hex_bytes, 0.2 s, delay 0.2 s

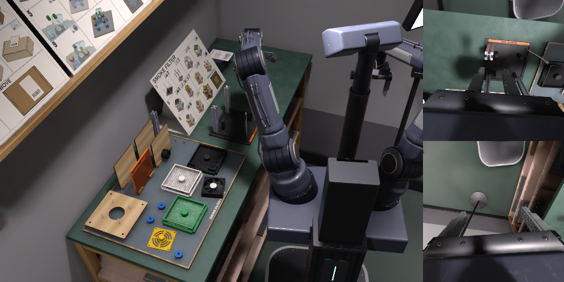R 511 1072 1321, 0 100 0, -99 0 15, 110. L 93 1141 1491, 0 100 0, -40 0 -92, 36. Base. Camera 1345, -5 70 71, 100 7 0

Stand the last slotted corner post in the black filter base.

800800800800800800000611954808800800800AD4800800800
